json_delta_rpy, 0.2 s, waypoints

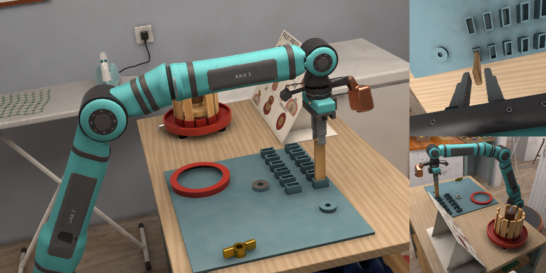R 861 0 161, 0 0 -100, -10 99 0, 24. Base. Camera 486 -1265 820, 5 90 -43, 99 -11 -11

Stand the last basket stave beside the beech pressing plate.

{"arm": {"position": {"x": -0.3, "y": -0.4, "z": -22.4}, "rotation": {"roll": 0.0, "pitch": -0.1, "yaw": 0.0}}, "base": {"forward": 0.0, "left": -0.1, "turn_left": 0.0}}
